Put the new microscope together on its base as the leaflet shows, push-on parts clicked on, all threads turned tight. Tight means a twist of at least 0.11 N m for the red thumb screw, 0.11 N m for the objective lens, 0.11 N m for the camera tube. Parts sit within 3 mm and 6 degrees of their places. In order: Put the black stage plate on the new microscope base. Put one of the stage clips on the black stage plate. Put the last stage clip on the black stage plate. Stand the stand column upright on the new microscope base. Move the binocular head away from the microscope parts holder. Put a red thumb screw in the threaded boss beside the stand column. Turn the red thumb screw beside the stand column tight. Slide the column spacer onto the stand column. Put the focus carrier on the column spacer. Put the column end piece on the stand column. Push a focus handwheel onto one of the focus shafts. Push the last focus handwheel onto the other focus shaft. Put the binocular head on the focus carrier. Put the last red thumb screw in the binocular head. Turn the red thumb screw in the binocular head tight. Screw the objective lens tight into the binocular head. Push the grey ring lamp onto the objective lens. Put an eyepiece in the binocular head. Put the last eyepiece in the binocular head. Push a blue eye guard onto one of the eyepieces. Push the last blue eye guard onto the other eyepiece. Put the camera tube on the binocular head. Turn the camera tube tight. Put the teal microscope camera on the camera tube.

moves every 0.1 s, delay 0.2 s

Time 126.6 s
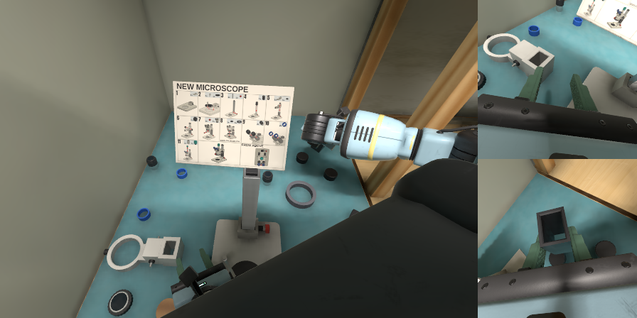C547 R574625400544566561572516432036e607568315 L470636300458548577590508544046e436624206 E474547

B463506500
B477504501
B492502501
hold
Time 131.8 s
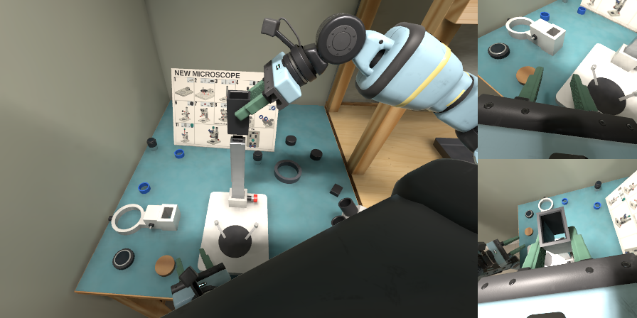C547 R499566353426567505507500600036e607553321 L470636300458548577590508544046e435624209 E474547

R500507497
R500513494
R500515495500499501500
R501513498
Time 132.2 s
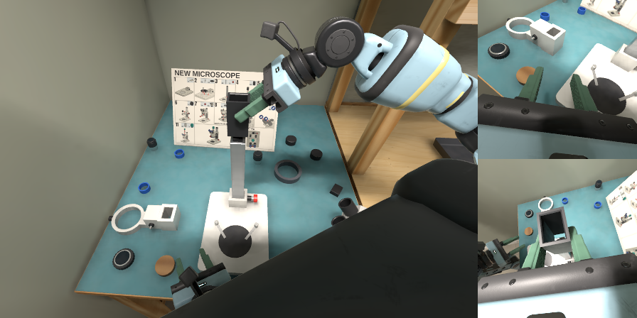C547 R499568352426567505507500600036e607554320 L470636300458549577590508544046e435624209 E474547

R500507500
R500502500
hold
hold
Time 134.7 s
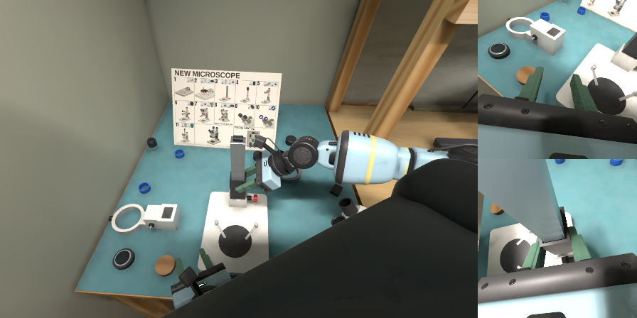C547 R499629352425566505507500600036e606575314 L470636300458548577590508544046e435624209 E474547

E529500
E554500
E568500
E560500
hold
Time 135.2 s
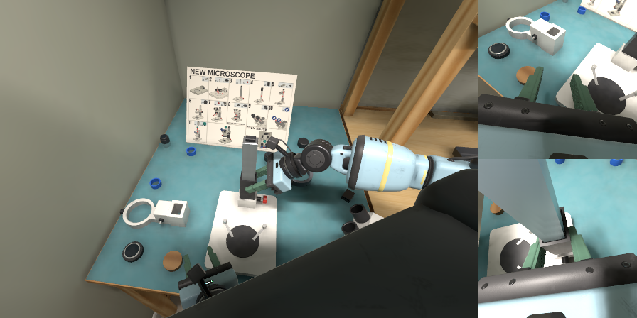C547 R515629351427566515520500598036e616575299 L479636303469548582595508531046e432624218 E482547

hold
hold
hold
hold
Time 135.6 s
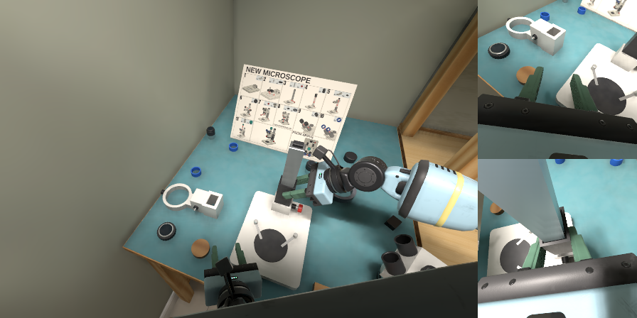C547 R534629346430566527536500593036e625575278 L491636306483548586599508515046e431624229 E491547

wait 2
R501503500499500500511
hold
R500502500
hold
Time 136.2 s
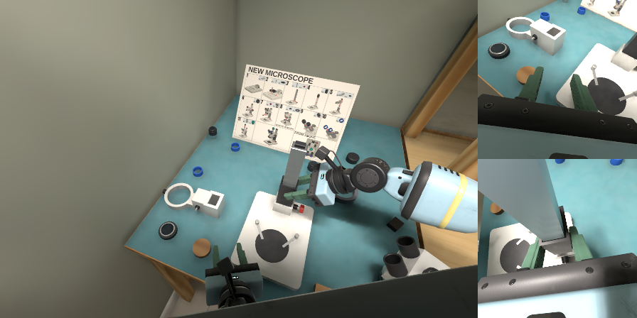C547 R535630346430567527537500593047e625575278 L491636305483549586599508514046e431624229 E492547

R503495498 L497500497499498500500
R512488495 L492500491498495500500
R518480490501500500500 L483497487496491500500
R520474482 L470493489494487501500
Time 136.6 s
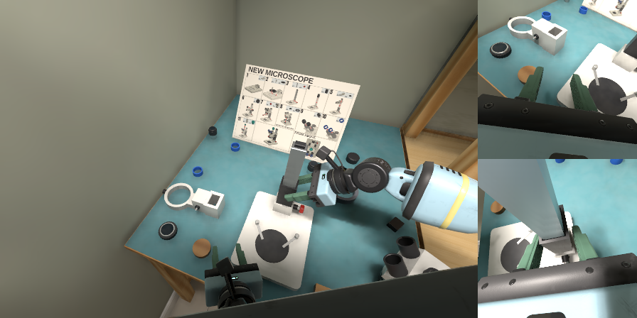C547 R537628345430566527537500593047e627573276 L490636304480550584598509518046e431625228 E492547

R512473473500501500500 L461489493494484501500
R496477464499503499500 L455488494494483500500e506501483
R483481462499505499500 L454490493494484500500e507502477
R479484470499506498500 L458495491495486499500e500501483
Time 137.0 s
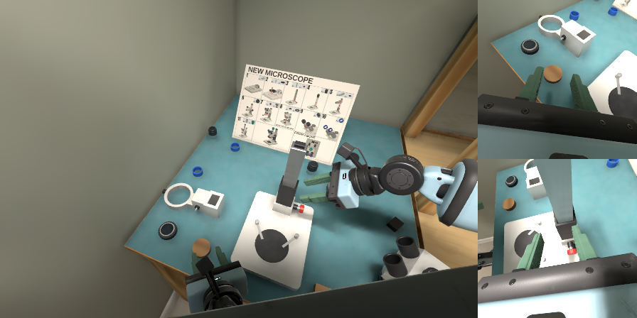C547 R541617334432567529539500592047e635563268 L474631300463557573592511538046e432625222 E492547

R476485482498508498500 L463499489497488498500
R470484494497512497500e485516520 L467504488498491498500
R466484503497516497500e474526531 L470511483498494497500e473496485
R464485512498518497500 L470519476499496494500e454492487
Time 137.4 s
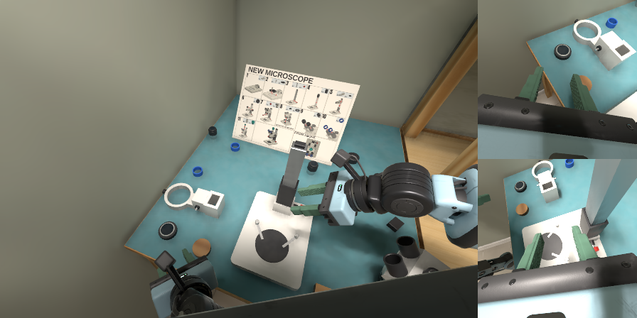C547 R530610325438570536550500586047e633566271 L457631296452562562584512553046e429625215 E492547

R465489517498519497500 L471527472500498493500e443487484
R465492519499519497500 L474531470500501492500e439479483
R466498517499519497500 L477534469500502492500e445475478
R468503514500517498500 L478535469500502492500
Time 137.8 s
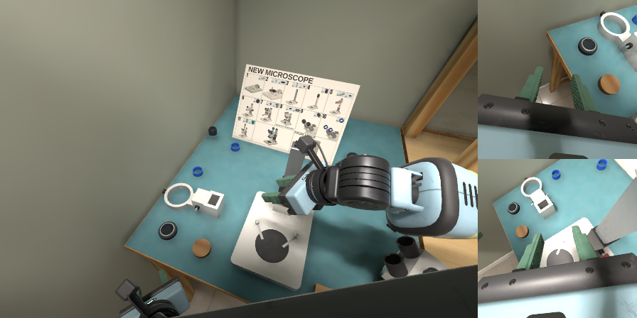C547 R515604332453573549572499569047e614579288 L445641284457567561583504555046e406619208 E492547

R470508511500516498500 L479532472500502492500
R471515508501517499500 L481525479500502494500
R470521506502517499500 L482520486499501496500
R470527504502518499500 L484515491499500497500
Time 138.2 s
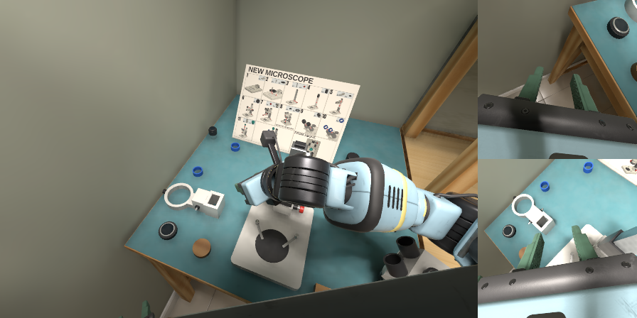C547 R501608337469574560588498548047e592589297 L436655272466571562585495552046e390608197 E492547

R471529503502519499500e451519498 L488509495
R473528501503519500500e453516495 L494504498500500499500
R477524500504518500500e457514492
R479523499505518500500e458513490
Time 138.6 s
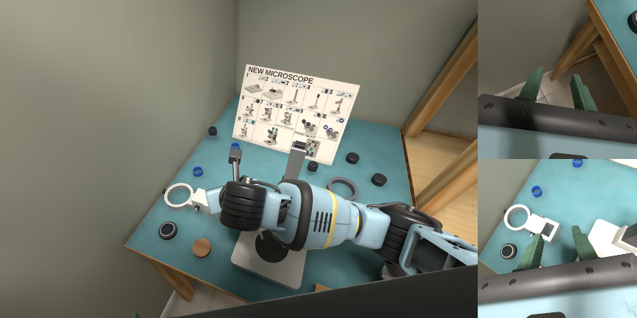C547 R489620339488572568597495522047e570598297 L430659270468572562585492553046e385603195 E492547

R480520499505518501500
R481519499506518501500
R482517499506517501500
R483516499507517501500
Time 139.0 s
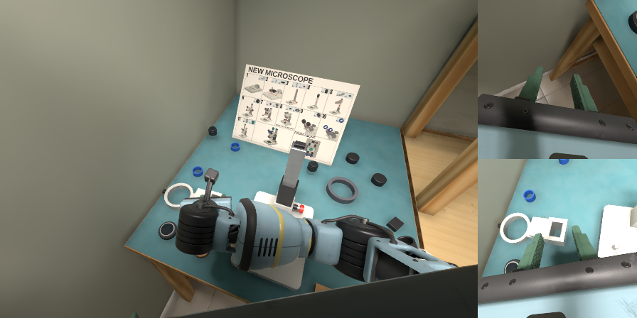C547 R480629338508566575600496494047e552603292 L430659270468572562585492553046e385603195 E492547

R485513499507516501500
R487511498506514501500
R491508498504509501500
R496504499502504500500
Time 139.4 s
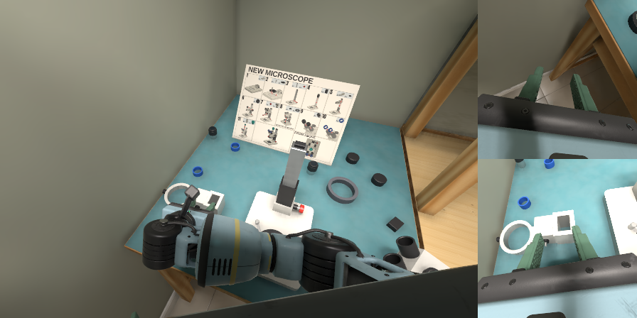C547 R473635338525559577595499469047e535604285 L430659270468572562585492553046e385603195 E492547

hold
hold
hold
hold
hold
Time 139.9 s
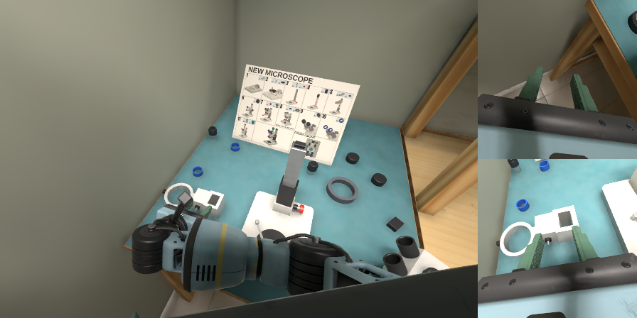C547 R472636338528557577594500466047e533603284 L430659270468572562585492552046e385603195 E492547

R500501501
hold
R500500501
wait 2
R500500500500500500540
R500500500500500500540
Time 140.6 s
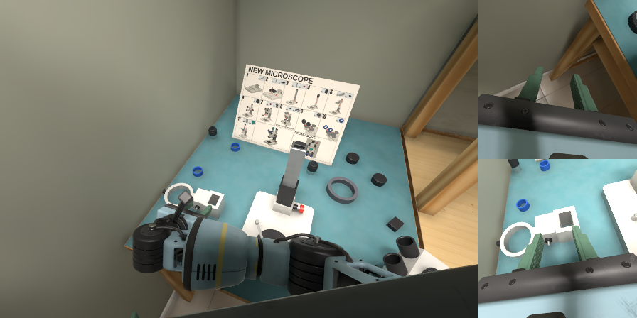C547 R472636338528557577594500466047e533603284 L430659270468572562585492552046e384603195 E492547

R500500500500500500540
R500500500500500500540
R500500500500500500528
hold
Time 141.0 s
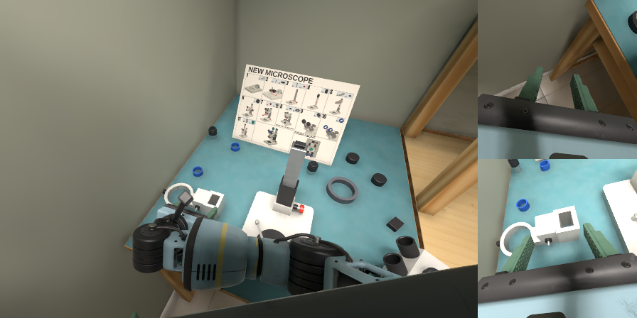C547 R472636338528557577594500466096e533603284 L430659270468572562585492552046e384603195 E492547

hold
hold
R501503503
R502509510
R504514516
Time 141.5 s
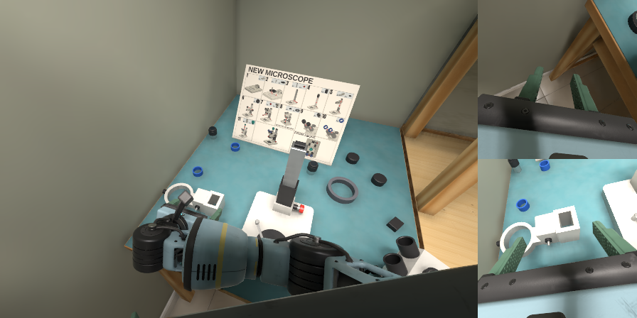C547 R472636339528557577594500466110e533603284 L430659270468572562585492552046e385603196 E492547

R504516517e500497504
R505516516e500497504
R505516516e499498502
R505516514e499499501 L500501500
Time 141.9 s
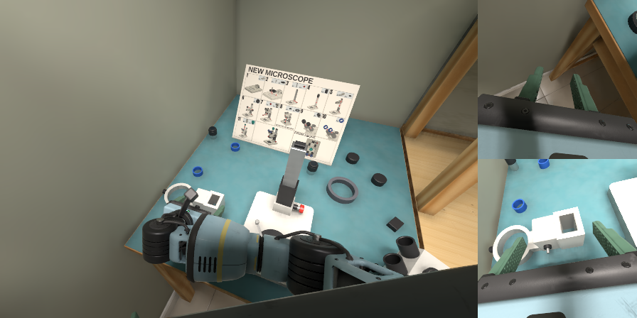C547 R474644347528557577594499466110e533602285 L430659270468572562585492552046e385603196 E492547

R504515513e498499501
R503511510 L500500500
hold
hold
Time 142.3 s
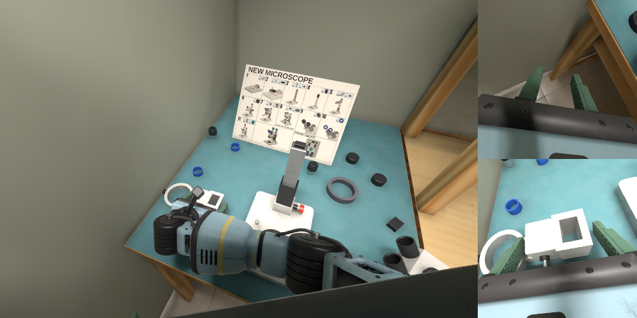C547 R476649352528557577594499466110e532602286 L430659270468572562585492552046e385603195 E492547

R500500500
R500501500500501500500
hold
hold
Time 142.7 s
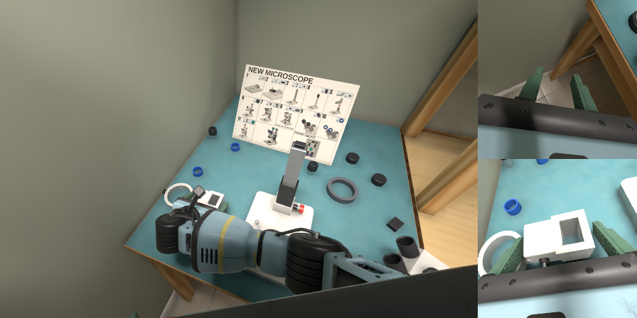C547 R476649352529557577594499466110e532602286 L430659270468572562585492552046e384603196 E492547

R500500500500500500469
hold
hold
hold
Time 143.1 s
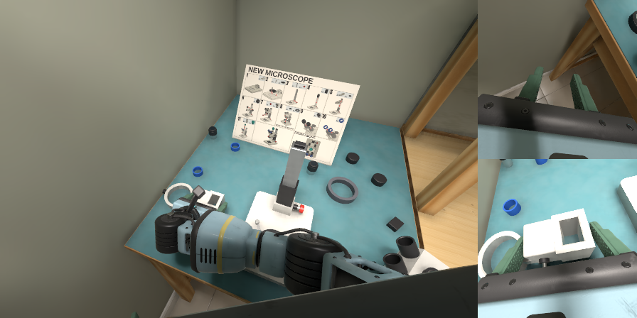C547 R476649352529557577594500465090e532602286 L430659270468572562585492552046e385603195 E492547

R501495500500499500500
R501484500500498500500
R502473500499495500500
R505465499497489501500
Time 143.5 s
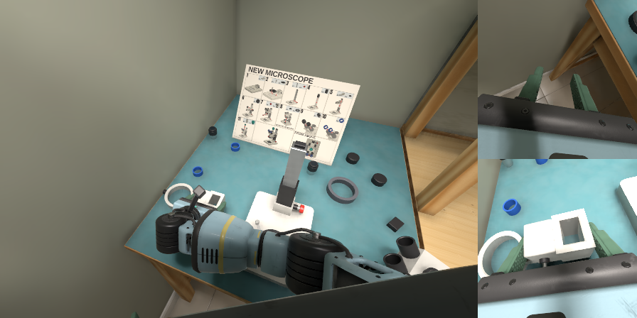C547 R477647351528558577594499467090e534602286 L430659270468572562585492552046e385603195 E492547

R508464499495484501500e539497519
R510463499495483500500e539493519
R510463499496482500500e538492517
R510463499496482501500e536490515
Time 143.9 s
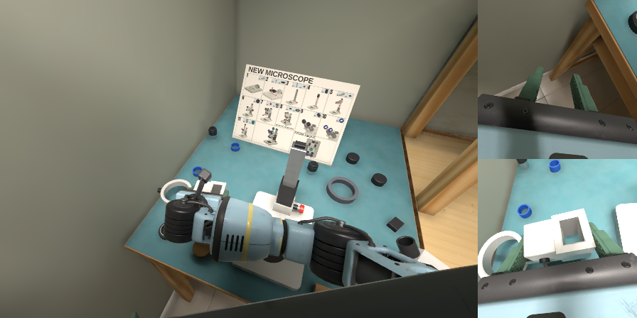C547 R479632351511564576599497488090e549600293 L430659270468572562585492552046e384603195 E492547

R511462498496482501500e535488514
R512460498497482501500e534485513
R513460498498482501500e535483512
R515457498499482501500e535481511
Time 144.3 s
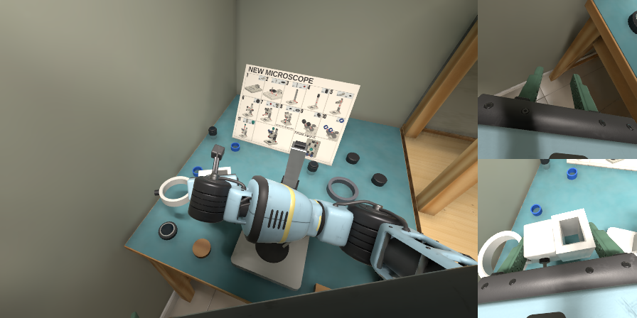C547 R485615349488569571598498519090e564595299 L430659270468572562585492552046e384603195 E492547

R516455497499482502500e536479510
R519453496499482502500e537477508
R521451496500483502500e536475506
R524449496500485502500e536474504
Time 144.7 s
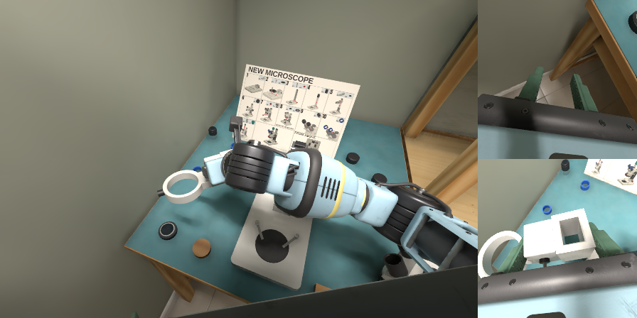C547 R492599348470570565591500542090e580586303 L430659270468572562585492552046e385603195 E492547

R527451496501486502500e536474501
R530452496501486503500e539475497
R532456496501486503500e541476491
R533460496502484504500
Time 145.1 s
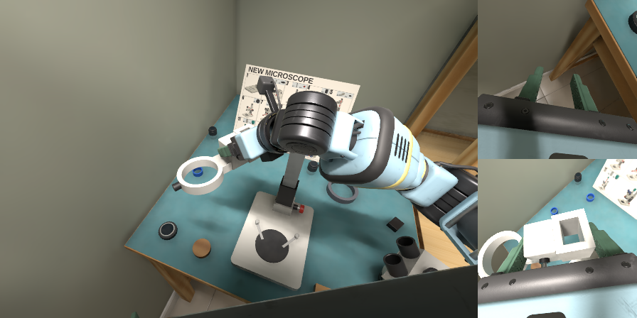C547 R503578345455569556578501562090e596575304 L431659270468572562585492552046e385603195 E492547

R533465496503483504500
R533474497503483504500
R532480497503482505500
R531488497503483506500
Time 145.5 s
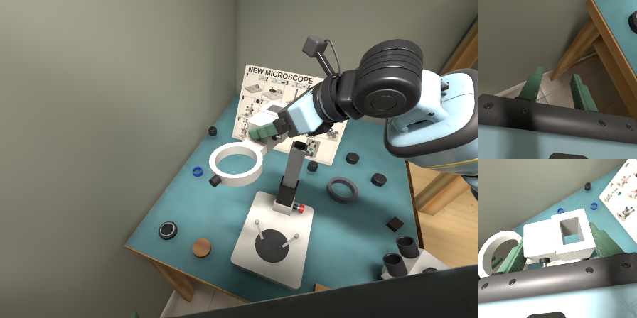C547 R517564343439565545560501580090e613568296 L430659270468572562585492552046e384603195 E492547

R529496498504485506500
R524507499504489505500
R515515499502493503500
R507519499
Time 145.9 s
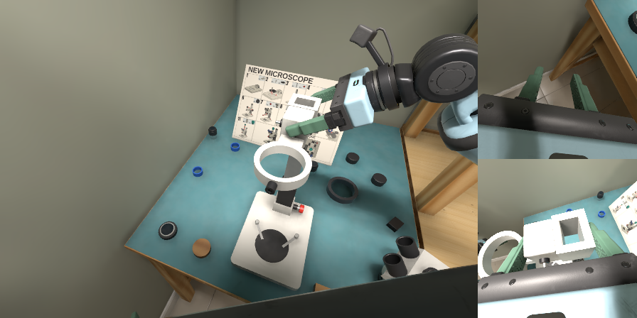C547 R529564342425558532540500592090e625567283 L430659270468572562585492552046e384603195 E492547

R502515500
hold
R500500499
hold
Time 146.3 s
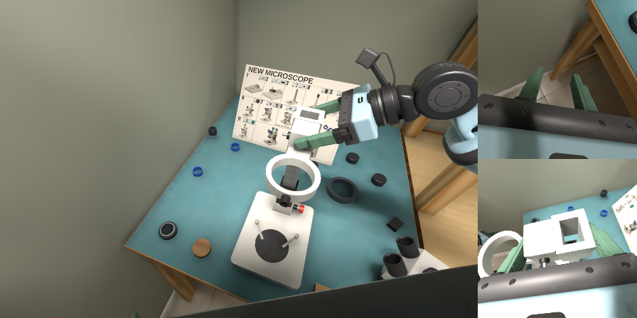C547 R531570342424558530537500593090e627569280 L430659270468572562585492552046e384603195 E492547

hold
R500498500499500501500
R500499500
R499505499500500501500
R498513499
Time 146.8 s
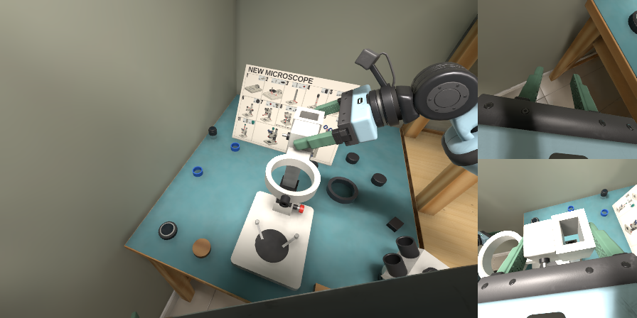C547 R531570342424558530537500593090e627569280 L430659270468572562585492552046e384603195 E492547

R498515499500501500500
R499512499
R500506499
hold
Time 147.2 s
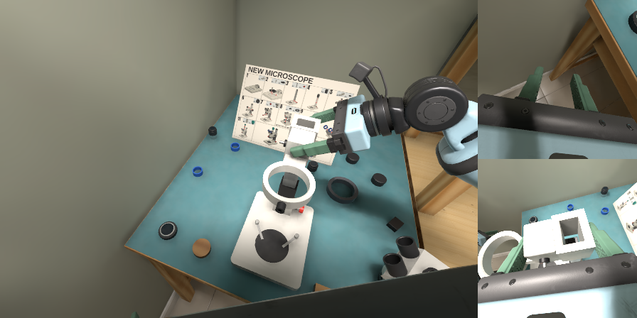C547 R530576342425558531538500592090e627571278 L430659270468572562585492552046e385603195 E492547

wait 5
R500498499
hold
hold
R500511500
R501524500
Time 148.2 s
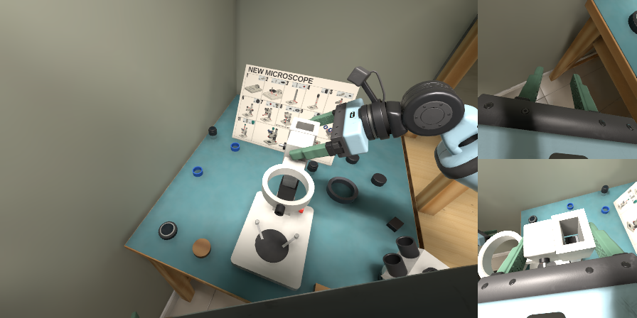C547 R530577342425558531538500593090e627571278 L430659270468572562585492552046e384603195 E492547

R501536499499500501500
R501540499
R500543499
R500543500
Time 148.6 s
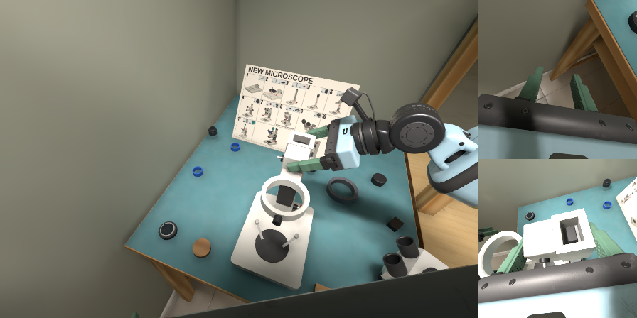C547 R530591342424558531538500593090e628575274 L430659270468572562585492552046e384603195 E492547

R501538500e499510493
R501530499
R501520499
R500513499
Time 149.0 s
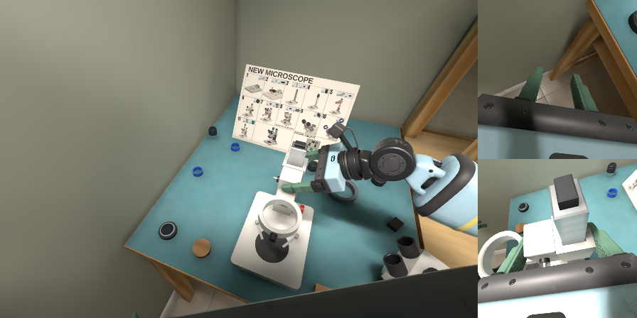C547 R531608342424558531538500593090e627580270 L430659270468572562585492552046e384603195 E492547

R500506500
hold
hold
R500502500500500500510
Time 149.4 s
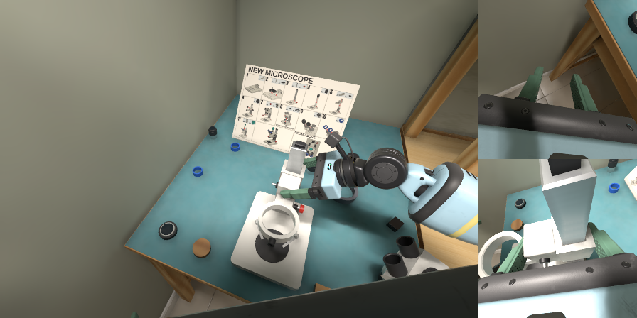C547 R531612342424558531538499593090e626582270 L430659270468572562585492552046e385603196 E492547

R500502500500500500509
hold
hold
R501498499
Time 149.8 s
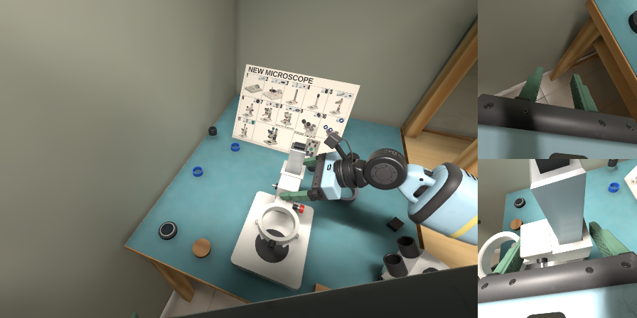C547 R531612342425558531538499593099e626582270 L430659270468572562585492552046e384603195 E492547

R508492496
R517486493
R526482490
R533482489501498498500
R540493490502495493500
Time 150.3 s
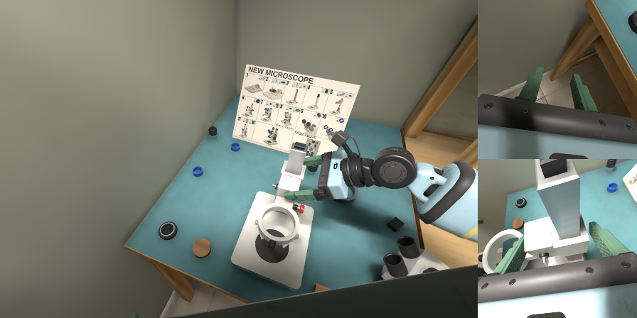C547 R536608340424558531538500593099e632575266 L430659270468572562585492552046e385603195 E492547

R546505493504492488500
R548513495504490487500
R547515497504489489500
R540515500504490492500
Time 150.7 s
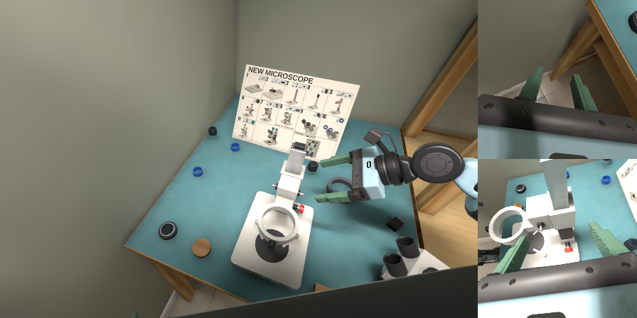C547 R554606336430566528529491595099e639561259 L430659270468572562585492552046e385603195 E492547

R532515501503491494500
R531518502503491494500
R534521502503490492500
R535524500503489489500
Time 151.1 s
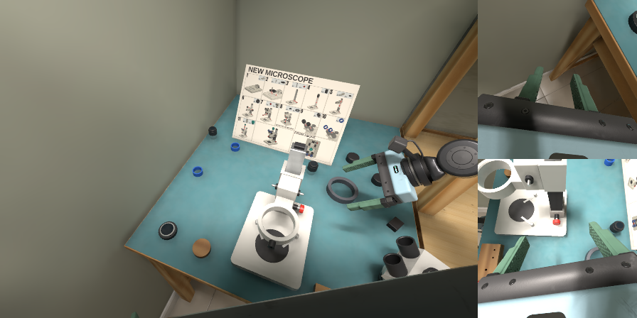C547 R572614336435573520511483598099e641557257 L430659270468572562585492552046e385603195 E492547

R534526499503489486500
R532526498502490485500
R529525498501491485500
R528525497501491484500
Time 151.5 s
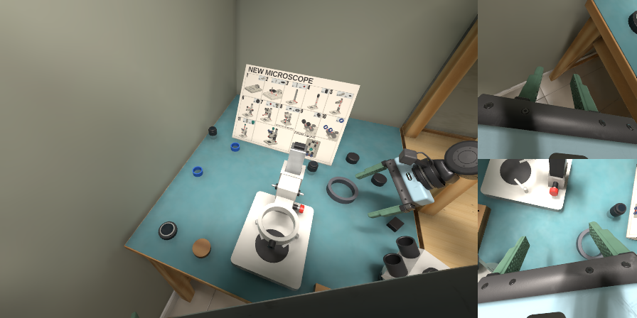C547 R586624335445582514494479598099e640559257 L430659270468572562585492552046e384603195 E492547

R527524497501491483500
R527522497501492484500
R527522497500492484500
R529521497499491485500
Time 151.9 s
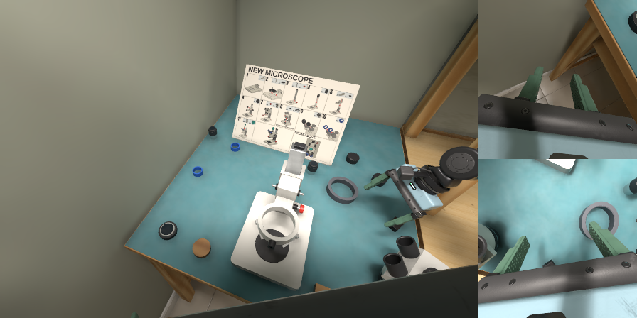C547 R598634334464593509476482595099e639562258 L430659270468572562585492552046e384603195 E492547

R529520497499490485500
R528517497498490486500
R527515497498490488500
R524513498498491490500
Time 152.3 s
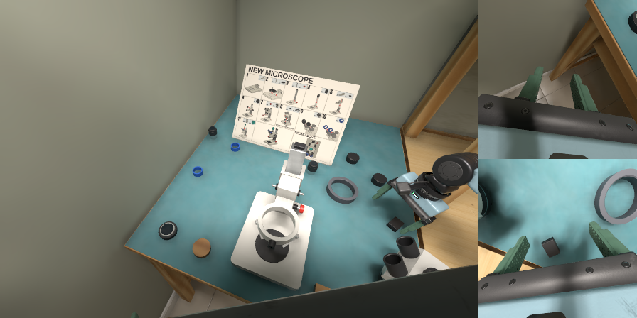C547 R611643333485599504459490591099e638566260 L430659270468572562585492552046e384603195 E492547

R519510498498493492500
R511505499499496495500
hold
hold
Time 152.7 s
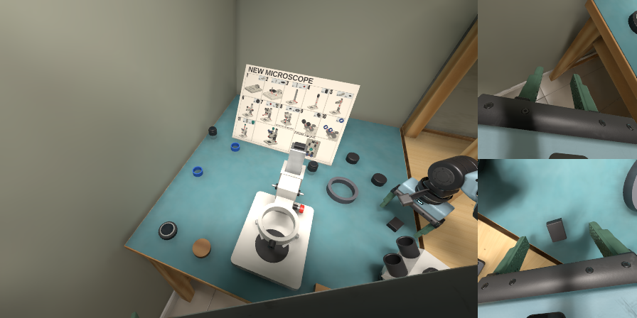C547 R620648332499600500448500585099e637567261 L430659270468572562585492552046e384603195 E492547

R500500500
R500500500500500500460
R500500500500500500460
R500500500500500500460
R500500500500500500462
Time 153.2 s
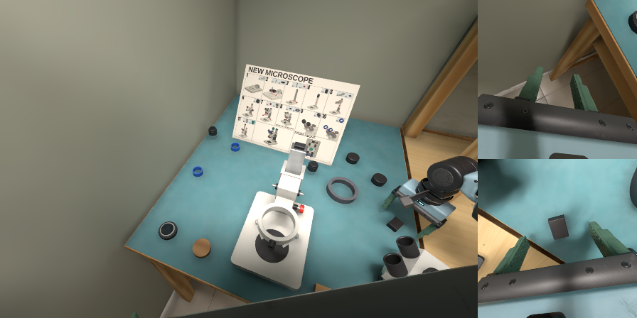C547 R620648332500600500448500585091e637567261 L430659270468572562585492552046e385603195 E492547

hold
hold
hold
hold
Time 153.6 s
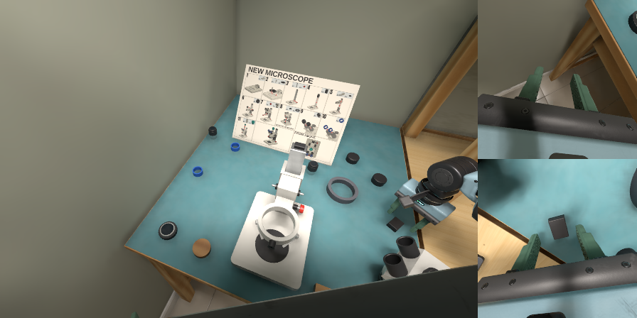C547 R621649332500600500447500585052e637567261 L430659270468572562585492552046e385603195 E492547

R500501500
R500509501500499500500
R500518502501498500500
R500520502501498500500
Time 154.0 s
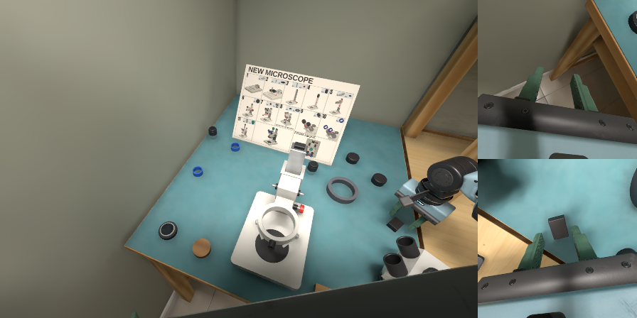C547 R621649332500600500447500585046e636569261 L430659270468572562585492552046e385603195 E492547

R500518501
R499511500
hold
hold
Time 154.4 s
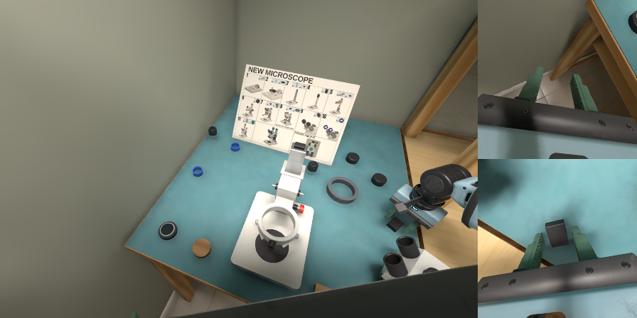C547 R620657332499600500446500584046e634573262 L430659270468572562585492552046e384603195 E492547

R500500500500500500474
hold
hold
hold
R500497500
